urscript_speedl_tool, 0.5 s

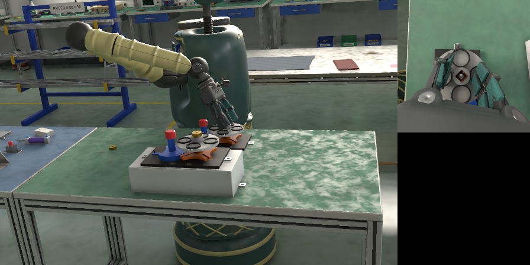R 53 626 1827, 42 86 -27, -54 0 -84, 51. Base. Camera 721, -3 34 94, 100 9 0

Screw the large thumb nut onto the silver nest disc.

speedl(in_tool([0.002, 0.011, -0.053, 0.02, -0.04, -0.05]), a=5)
rq_move(116)
set_base([0.000, 0.000, 0.000])
